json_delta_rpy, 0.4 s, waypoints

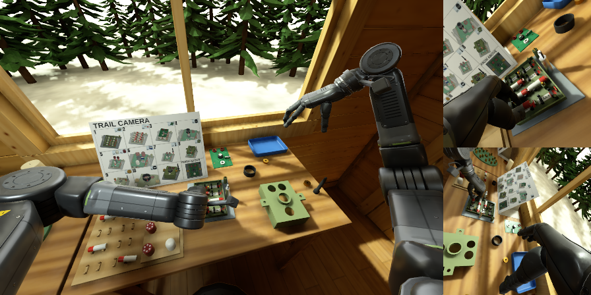R 461 -391 287, 0 0 -100, 50 87 0, 96, tips 15 -12 123, 21 106 124, 4 106 125, -13 107 122, -28 104 102. L 382 -15 38, 0 1 -100, -100 7 0, 2, tips 16 -34 124, 17 -57 125, 6 -45 62, -10 -43 56, -22 -41 51. Base. Camera 97 -21 564, 74 -17 -65, -22 -98 1

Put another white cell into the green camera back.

{"right": {"position": {"x": 0.0, "y": -0.1, "z": 0.0}, "thumb": {"thumb_x": -0.1, "thumb_y": 0.1, "thumb_z": 0.0}, "ring": {"ring_x": 0.0, "ring_y": -0.1, "ring_z": 0.0}}, "left": {"position": {"x": 2.8, "y": -1.1, "z": -2.9}, "rotation": {"roll": 0.0, "pitch": 0.2, "yaw": 2.8}, "grip": 0.00, "thumb": {"thumb_x": 2.5, "thumb_y": -16.1, "thumb_z": -5.3}, "index": {"index_x": 1.9, "index_y": 15.1, "index_z": -6.1}, "middle": {"middle_x": 0.0, "middle_y": 0.0, "middle_z": -0.1}, "ring": {"ring_x": -0.1, "ring_y": -0.3, "ring_z": -0.1}, "little": {"little_x": 0.6, "little_y": 0.5, "little_z": 0.4}}, "base": {"forward": 0.1, "left": -0.1, "turn_left": 0.0}}
